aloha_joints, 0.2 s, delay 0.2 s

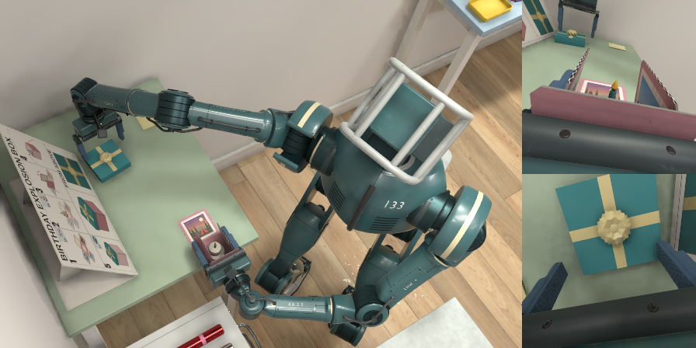R joints 119 50 119 57 45 71 17, 249 -719 835, 7 15 -99, 95 -31 2, 109. L joints 40 -14 -62 59 -62 57 -89, 320 -299 850, -44 -90 0, -90 44 0, 78. Torso joints 307. Base. Camera 852 42 2285, -47 -20 -86, -53 84 9
[0.704, -0.237, -1.080, 1.033, -1.079, 0.998, -1.549, 0.71, 2.079, 0.876, 2.085, 0.991, 0.786, 1.241, 0.303, 0.99, 0.307, 0.000, 0.000, 0.000]

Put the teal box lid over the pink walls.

[0.708, -0.244, -1.081, 1.023, -1.079, 0.998, -1.547, 0.66, 2.027, 0.904, 2.149, 0.959, 0.771, 1.227, 0.322, 0.85, 0.306, 0.000, 0.000, 0.001]
